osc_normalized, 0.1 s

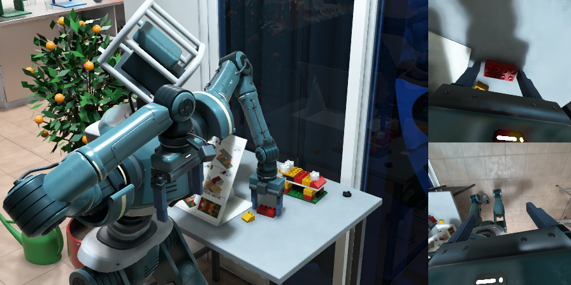R 279 -198 436, 0 0 -100, 1 -100 0, 110. L 115 479 19, 0 1 -100, 100 2 0, 80. Base. Camera 869 -947 988, -51 76 -41, 84 55 -3

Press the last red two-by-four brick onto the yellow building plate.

[0.000, 0.000, 0.000, 0.000, 0.000, 0.000, -1.00, 0.000, 0.000, 0.000, 0.000, 0.000, 0.000, -0.45, 0.000, 0.000, 0.000]
